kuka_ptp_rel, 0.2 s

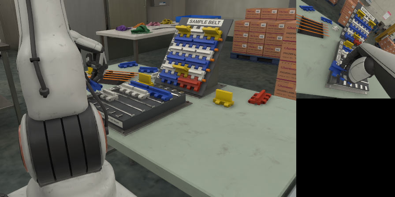R joints -68 14 103 -64 76 80, 388 461 124, 3 -1 -100, 97 -22 3, 6, tips 21 51 176, 34 77 178, 9 79 177, -14 61 79, -31 59 72. Torso joints 406. Base. Camera -85 -353 402, 64 68 -37, 72 -69 -3

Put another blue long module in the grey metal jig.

PTP_REL {A1 2.04, A2 -5.89, A3 8.09, A4 0.92, A5 -8.78, A6 -1.94}
GRIP(0.0)
